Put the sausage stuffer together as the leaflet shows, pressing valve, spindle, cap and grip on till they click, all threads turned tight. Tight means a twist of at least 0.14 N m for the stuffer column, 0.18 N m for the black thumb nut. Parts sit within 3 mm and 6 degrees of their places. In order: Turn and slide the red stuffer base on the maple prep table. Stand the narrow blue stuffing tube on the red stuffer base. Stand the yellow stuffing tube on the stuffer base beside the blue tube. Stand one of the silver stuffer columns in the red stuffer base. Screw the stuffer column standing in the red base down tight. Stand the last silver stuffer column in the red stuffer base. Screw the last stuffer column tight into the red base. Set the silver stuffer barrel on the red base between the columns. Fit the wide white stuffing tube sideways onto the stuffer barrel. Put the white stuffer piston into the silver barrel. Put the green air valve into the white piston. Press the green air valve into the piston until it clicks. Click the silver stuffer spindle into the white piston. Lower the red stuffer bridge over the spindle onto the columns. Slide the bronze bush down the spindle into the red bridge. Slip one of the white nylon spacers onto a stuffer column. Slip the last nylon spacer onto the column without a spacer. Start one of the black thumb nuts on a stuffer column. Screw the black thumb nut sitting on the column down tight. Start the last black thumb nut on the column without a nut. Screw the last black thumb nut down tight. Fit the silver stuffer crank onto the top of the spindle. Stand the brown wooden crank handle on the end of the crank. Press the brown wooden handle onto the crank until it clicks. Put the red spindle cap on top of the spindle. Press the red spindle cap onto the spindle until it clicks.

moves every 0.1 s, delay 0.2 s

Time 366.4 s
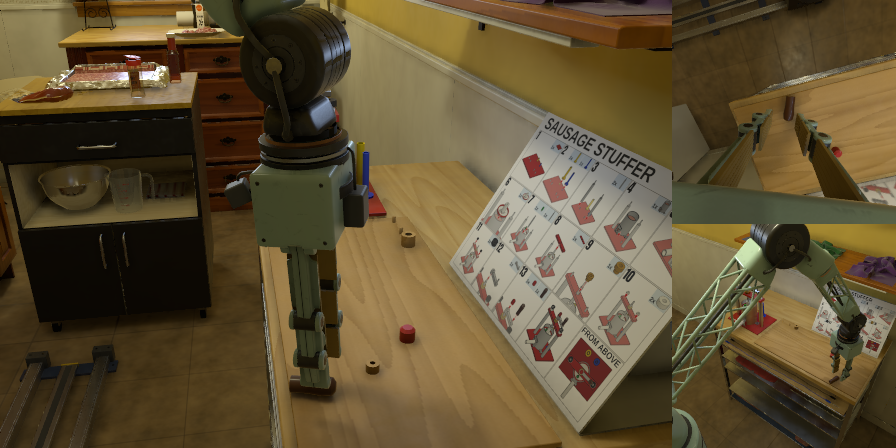C525 R493614397505600500523499597046e416441422

hold
R500500500
hold
R500497502
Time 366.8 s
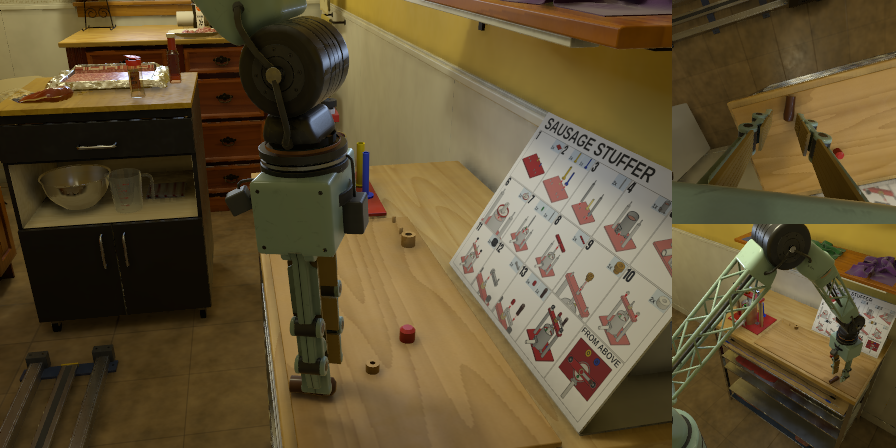C525 R494615397506600499523500597046e416441422

R500493505500498500500
R499493507500497500500
R499500506
R500506503500499500500
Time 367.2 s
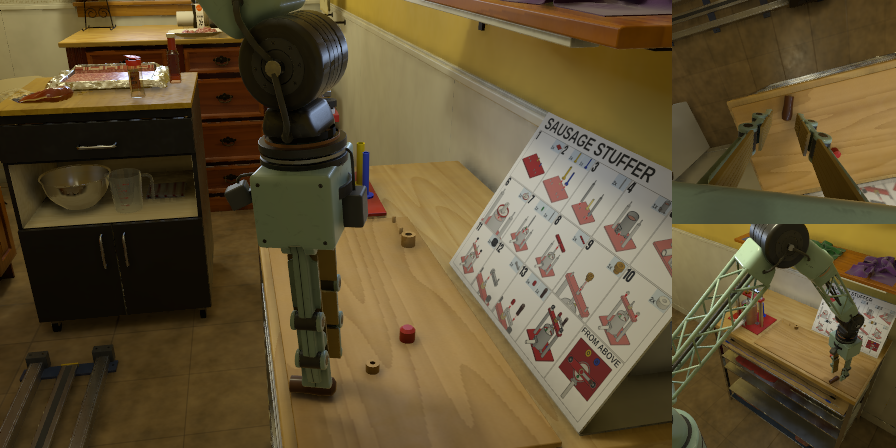C525 R494613399506600499521500598046e415439423

R500506501
R500504500
hold
hold
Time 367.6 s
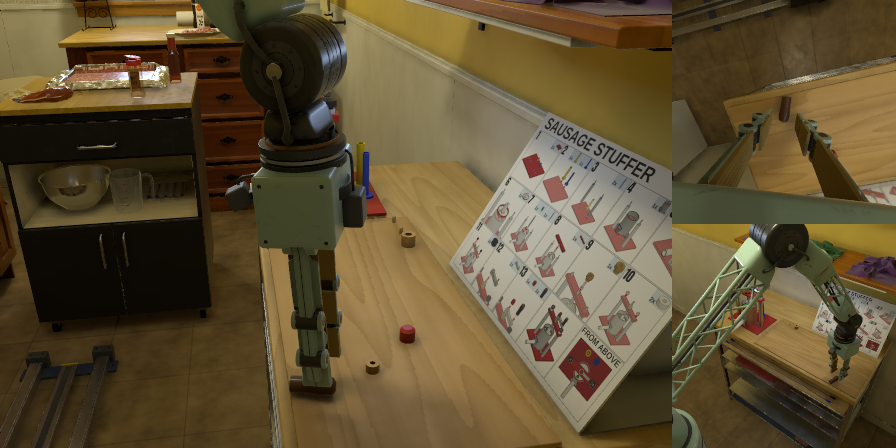C525 R494615399506600499520500598046e416440423

hold
R500505500
R500511500
R501516500
R501517500
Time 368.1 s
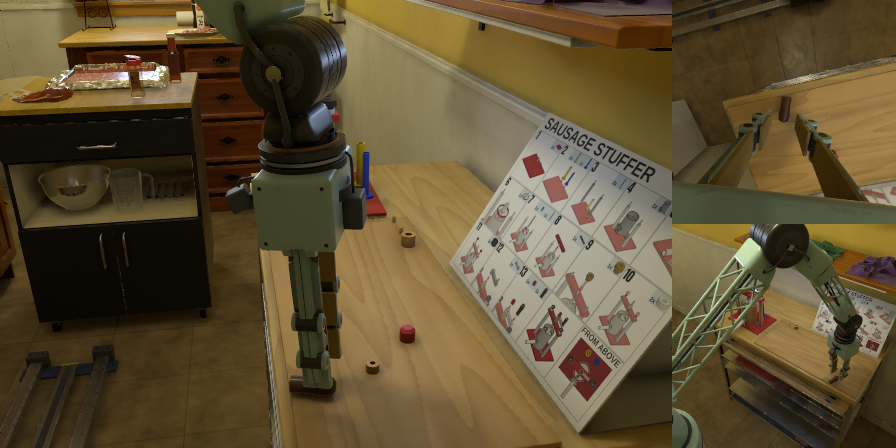C525 R494617399506600499520500598046e417442423

R501515500500499500500
R500511500500499500473
R500504500
hold
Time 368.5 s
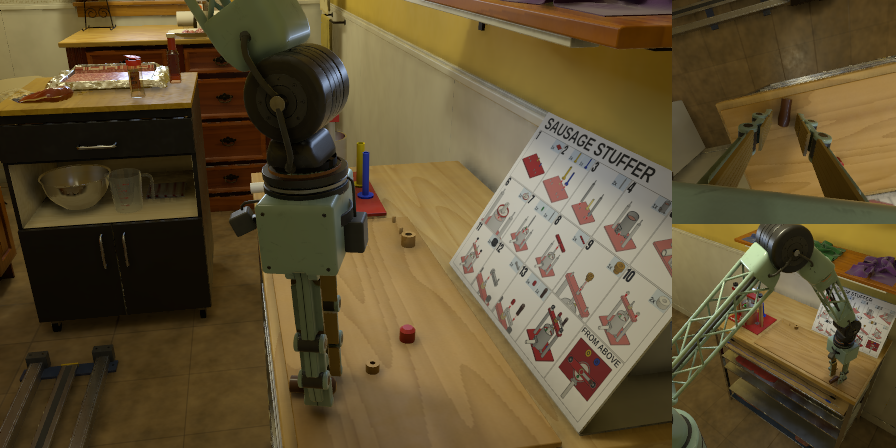C525 R494624399506600499519500598046e421446422

hold
hold
hold
R500499500
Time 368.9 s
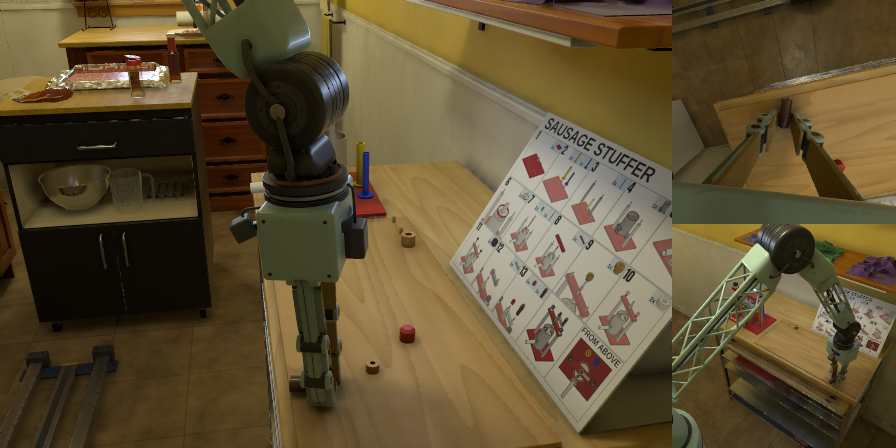C525 R494624399506600499519500598023e421446422

R500491501499500499494
R500482504498499498500
R499470515497496495500
R500464527496493492500
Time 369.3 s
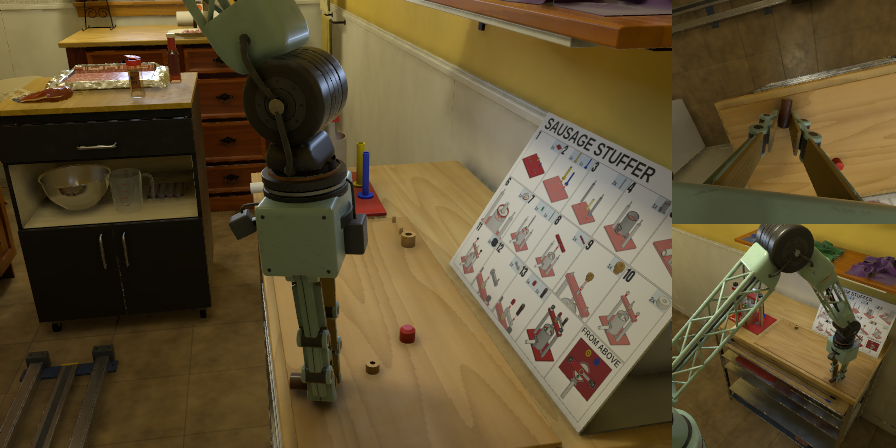C525 R494619401508600497518501598023e418443423

R499462539495491490500
R499465545495489488500
R499470549496488487500
R498471550497487487500
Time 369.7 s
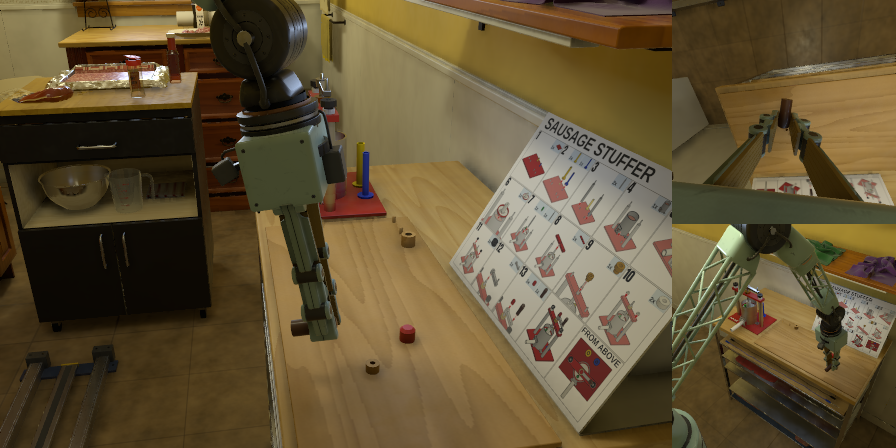C525 R494604417525596492505508600023e406429436

R499473550499487486500
R499475550500487485500
R499477548500487485500
R499480550500488486500
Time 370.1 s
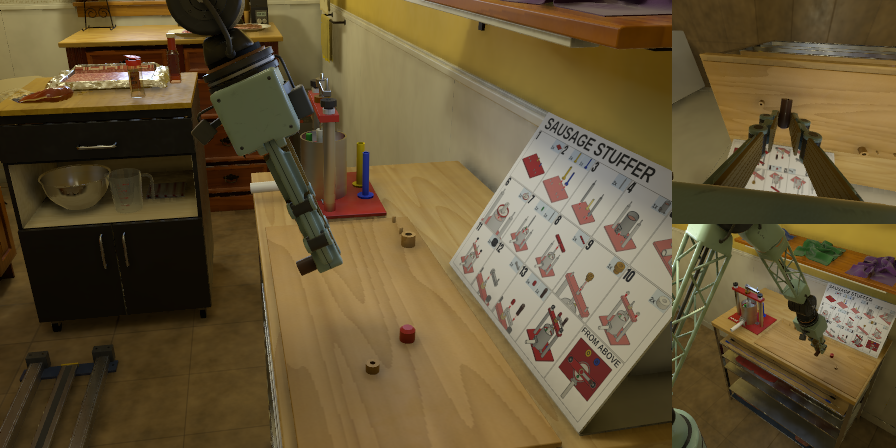C525 R494593435544590494490512599023e393418448

R499480553502488486500
R499477551504487484500
R499475553506486483500
R499475554507485483500
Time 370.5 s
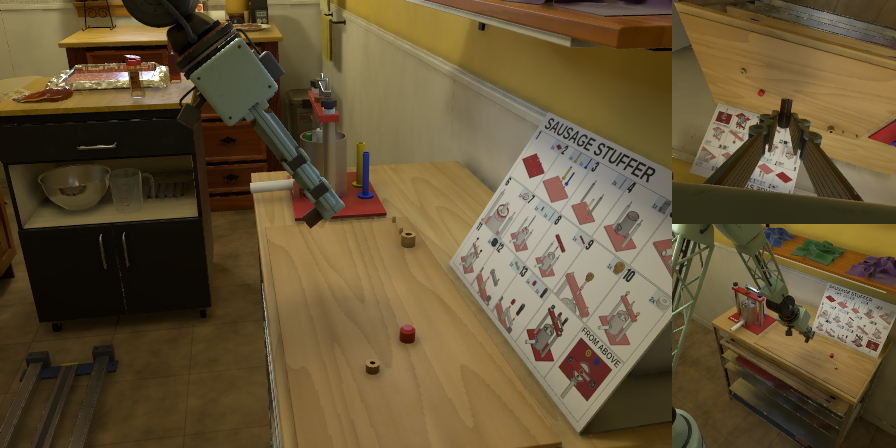C525 R494583456563578503476516596023e385413455

R499475552509485484500
R500475552511485484500
R500475551512485484500
R500474551513485485500
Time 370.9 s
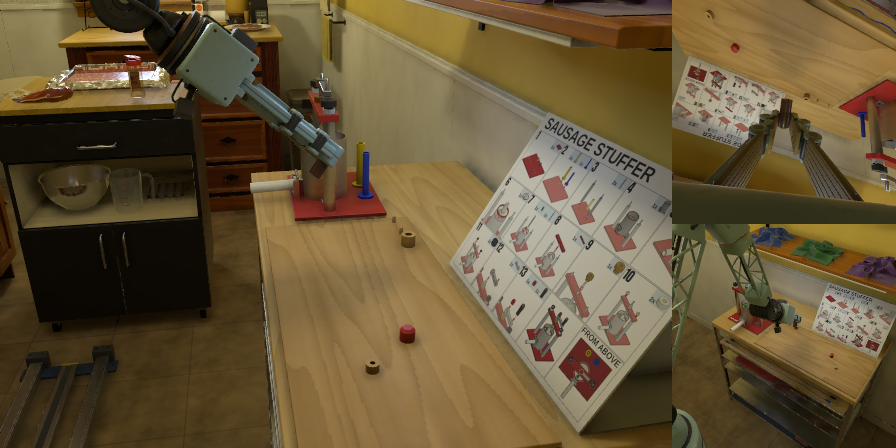C525 R494572479576560523462514591023e383412459

R501475551515485486500
R501475550516485487500
R500475550516485487500
R500475550516485487500
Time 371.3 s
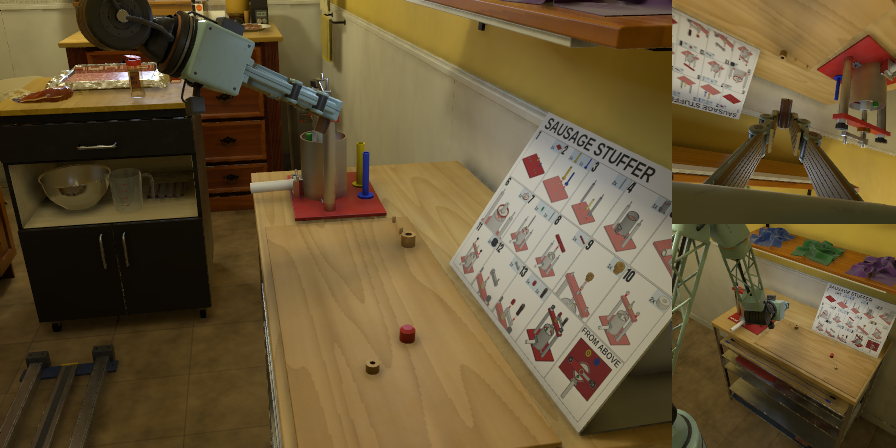C525 R493559504579536549445506583023e389416461

R501475550516485487500
R501476551516485488500
R500480552515485489500
R500485552514485490500
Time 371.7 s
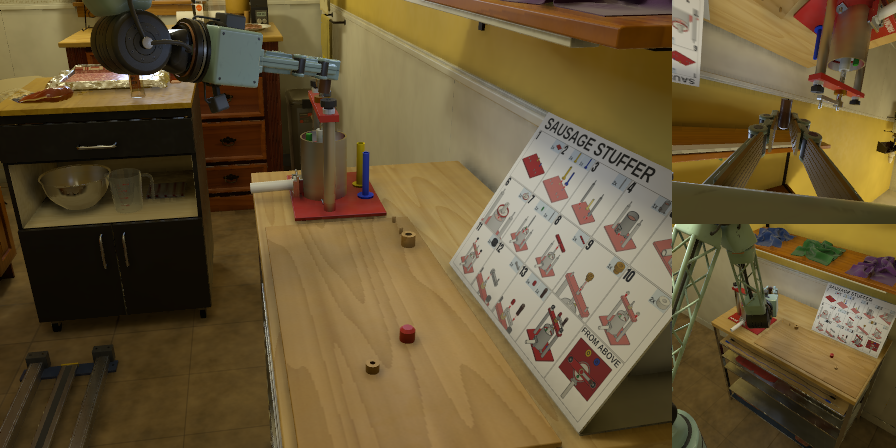C525 R493548526571512569431500572023e400423465

R501494543512487493500
R502506531509491496500
R502512516505494498500
R503513507
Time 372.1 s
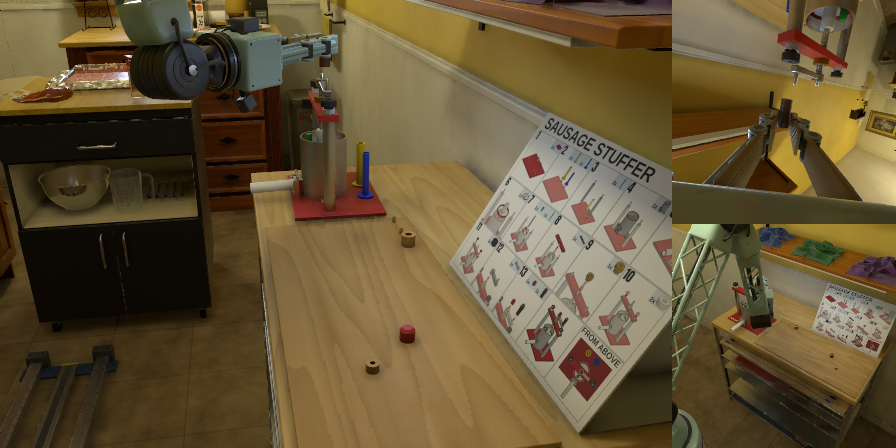C525 R492546542561498579421497561023e413433472

R502511501501499500500
R501508499
R502505499
R501502499
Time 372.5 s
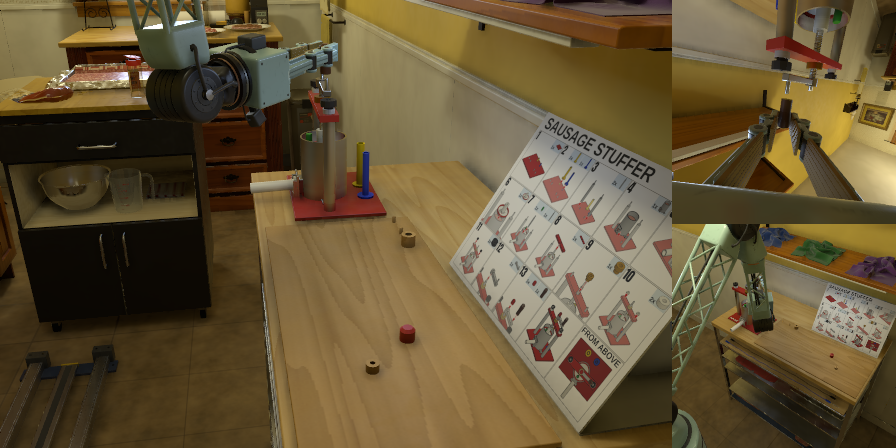C525 R493551544559495581419496558023e419439473

hold
hold
R501501500499500500500
R501502500498500501500
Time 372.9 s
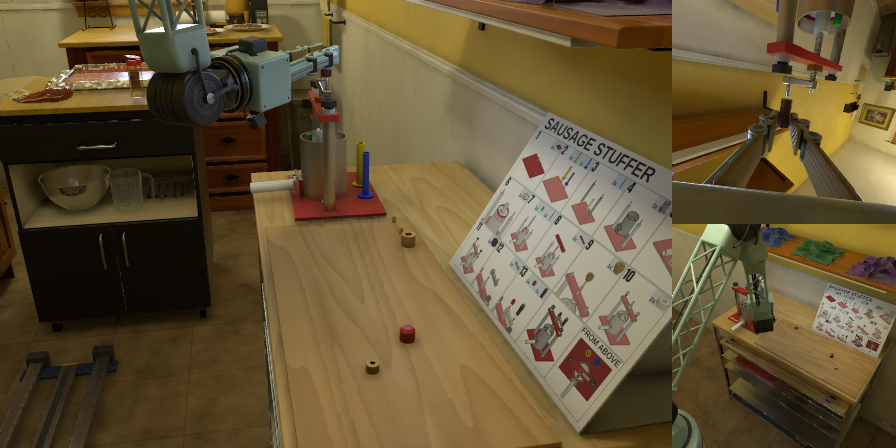C525 R493551544559495581419496559023e419439473

R500503500
R500503500
R500504500
R500503500
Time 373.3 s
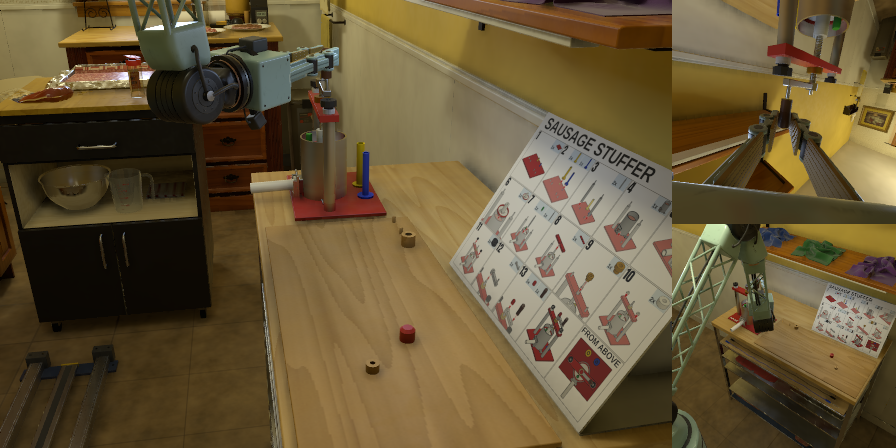C525 R493552544559497581419496559023e419439473

R500502500
hold
hold
hold
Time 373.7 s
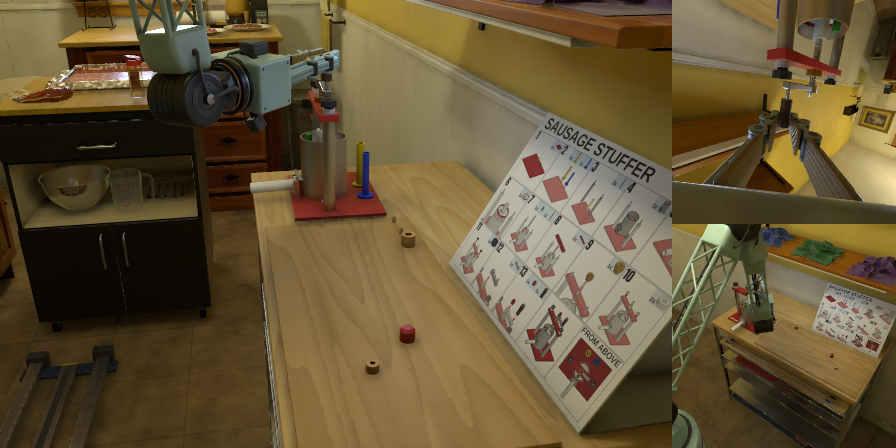C525 R493553544559497581419496559023e420440473

R500507501501500500500
R501514501
R501513501
R500506501501500499500
hold
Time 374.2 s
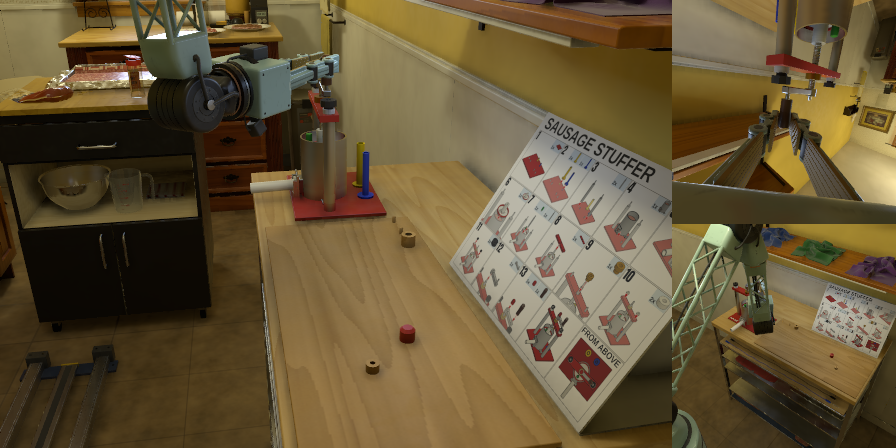C525 R493557545559497581419496559023e424444474

hold
hold
hold
R500500500500500500513
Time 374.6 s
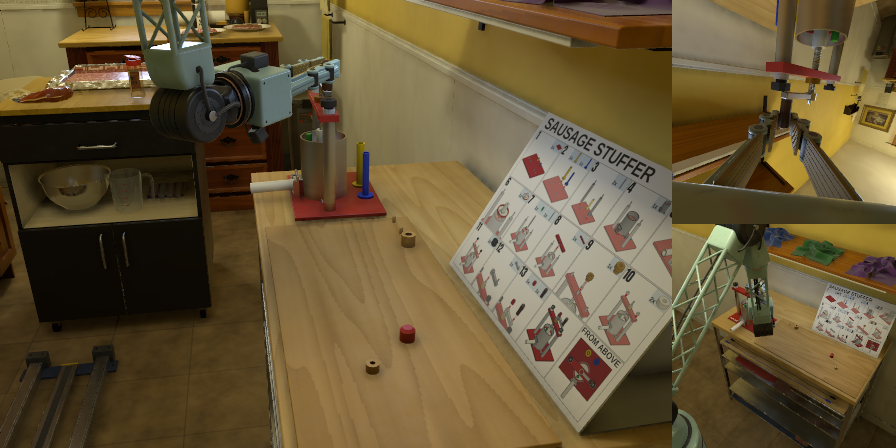C525 R493557545559496581419496559023e424445474

hold
hold
hold
R500499500
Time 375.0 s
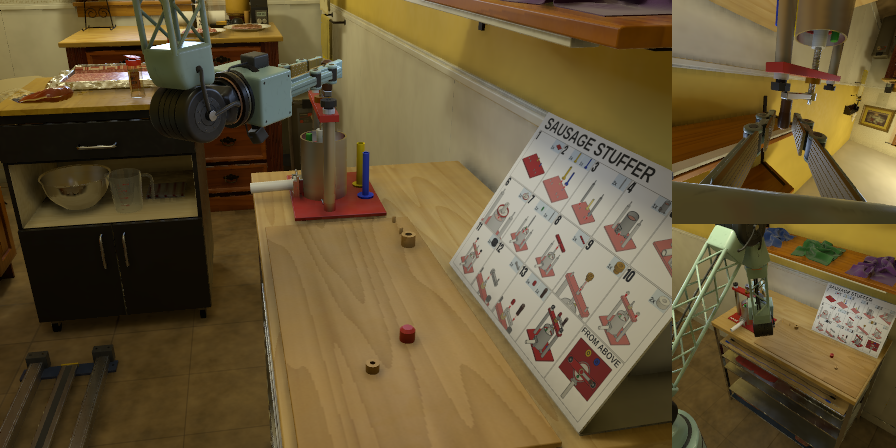C525 R493558545559496581419496559036e424445474

R500492500499500501500
R500484500498500501500
R501479501497500501500
R503481502497500502500
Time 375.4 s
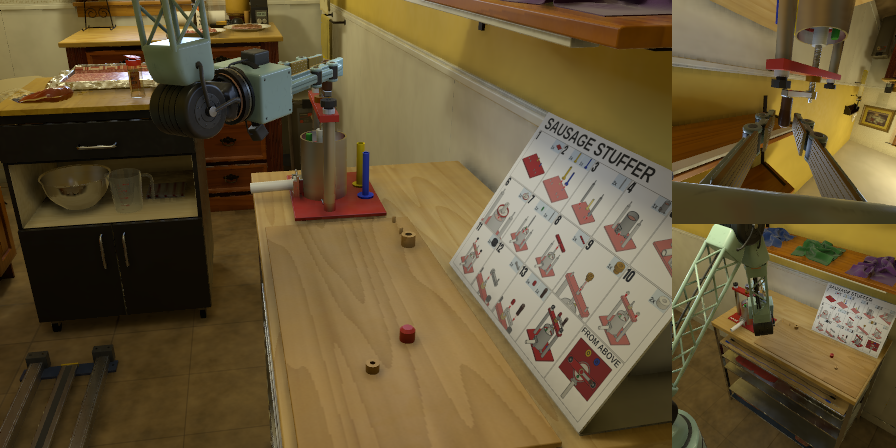C525 R493554545559497581419496559036e421441473

R502488502
hold
hold
R500499500500500500464
